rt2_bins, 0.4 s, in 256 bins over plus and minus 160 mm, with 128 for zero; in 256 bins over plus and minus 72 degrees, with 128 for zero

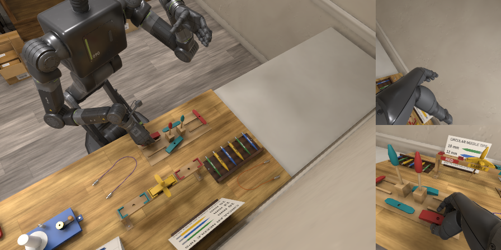R 395 -69 33, 11 44 -89, 97 -26 0, 21, tips 15 22 124, 15 72 125, 6 44 74, -10 40 66, -21 39 60. L 441 100 590, 51 -86 1, -86 -51 4, 96, tips 15 12 123, 21 -106 124, 4 -106 125, -13 -107 122, -28 -104 102. Base. Camera 801 -465 1142, -24 45 -86, 78 61 10

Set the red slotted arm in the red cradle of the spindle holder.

0 128 128 125 128 128 128 198 128 128 128 128 128 128 128 128 128 128 128 128 128 128 128 128 128 128 128 128 128 0 128 128 128 128 128 128 128 128 128 128 128 128 128 128 128 128 128 128
